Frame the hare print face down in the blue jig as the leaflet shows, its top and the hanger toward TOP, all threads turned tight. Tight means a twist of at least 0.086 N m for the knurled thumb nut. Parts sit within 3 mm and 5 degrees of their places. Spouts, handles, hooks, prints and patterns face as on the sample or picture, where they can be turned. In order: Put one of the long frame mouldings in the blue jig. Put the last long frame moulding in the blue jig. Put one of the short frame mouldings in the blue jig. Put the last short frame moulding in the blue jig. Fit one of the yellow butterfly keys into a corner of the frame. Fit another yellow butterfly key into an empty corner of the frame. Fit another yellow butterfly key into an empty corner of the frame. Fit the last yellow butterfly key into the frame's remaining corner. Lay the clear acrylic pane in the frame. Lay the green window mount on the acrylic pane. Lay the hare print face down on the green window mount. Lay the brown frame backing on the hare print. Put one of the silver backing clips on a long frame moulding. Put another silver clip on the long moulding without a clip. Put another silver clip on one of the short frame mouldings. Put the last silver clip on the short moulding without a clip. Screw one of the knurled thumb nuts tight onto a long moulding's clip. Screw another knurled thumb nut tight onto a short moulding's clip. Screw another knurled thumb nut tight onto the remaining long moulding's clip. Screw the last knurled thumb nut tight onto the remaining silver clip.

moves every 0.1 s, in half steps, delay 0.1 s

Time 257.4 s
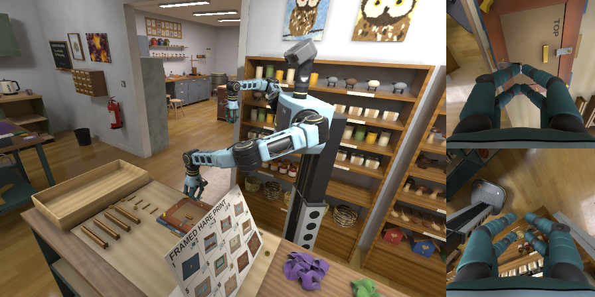C525 R516604581500600500457500590012t518486631i519514631m481514631r481486631e583551618 L468668461501600500438501422000t519508631i519492631m481494630r481506630e524585417

L495538511
L498516502500492502500
hold
hold
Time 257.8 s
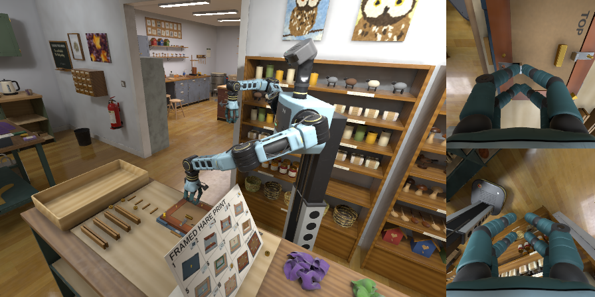C525 R516604581500600500457500590012t518486631i519514631m481514631r481486631e583551618 L466677465500600500448500415000t519508631i519492631m481494630r481506630e524590424

hold
hold
hold
L503500495
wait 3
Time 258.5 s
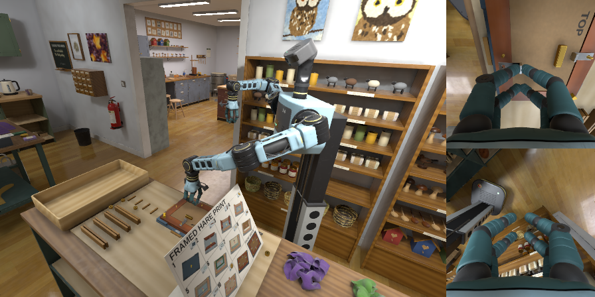C525 R516604581500600500457500590012t518486631i519514631m481514631r481486631e583551618 L466677464500600500448500415000t519508631i519492631m481494630r481506630e524590424

L509500495500498500500
L517504494500496500500
L521508493
L521510493500496500500
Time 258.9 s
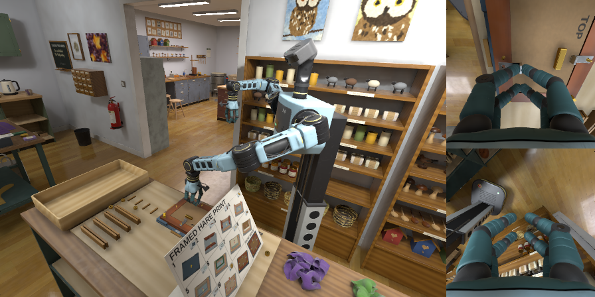C525 R516604581500600500457500590012t518486631i519514631m481514631r481486631e583551618 L468677464500600500449500414000t519508631i519492631m481494630r481506630e524590423

L515510494
L508510497
L504512497
L502514498
